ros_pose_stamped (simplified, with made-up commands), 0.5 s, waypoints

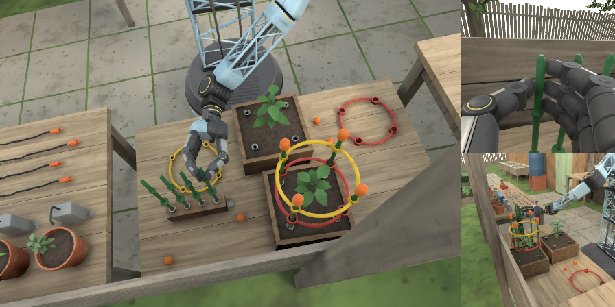R 899 -82 344, 98 -18 -1, -18 -98 0, 6, tips 0 -14 175, 30 16 178, 0 15 178, -30 15 178. Base. Camera 1237 57 1158, -43 -6 -90, 8 99 -11
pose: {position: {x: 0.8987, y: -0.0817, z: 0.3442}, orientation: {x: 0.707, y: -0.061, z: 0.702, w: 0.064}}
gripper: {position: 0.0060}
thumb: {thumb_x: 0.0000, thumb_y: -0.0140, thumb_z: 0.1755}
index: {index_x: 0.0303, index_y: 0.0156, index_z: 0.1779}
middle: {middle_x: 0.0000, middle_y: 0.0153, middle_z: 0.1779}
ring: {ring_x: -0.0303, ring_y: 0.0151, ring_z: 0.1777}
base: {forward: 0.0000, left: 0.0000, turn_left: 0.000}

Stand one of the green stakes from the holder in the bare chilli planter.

pose: {position: {x: 0.8934, y: -0.0758, z: 0.4580}, orientation: {x: 0.707, y: -0.061, z: 0.702, w: 0.064}}
gripper: {position: 0.0000}
thumb: {thumb_x: 0.0000, thumb_y: 0.0065, thumb_z: 0.1655}
index: {index_x: 0.0303, index_y: 0.0051, index_z: 0.1741}
middle: {middle_x: 0.0000, middle_y: 0.0049, middle_z: 0.1741}
ring: {ring_x: -0.0303, ring_y: 0.0049, ring_z: 0.1739}
base: {forward: -0.0001, left: 0.0000, turn_left: 0.000}
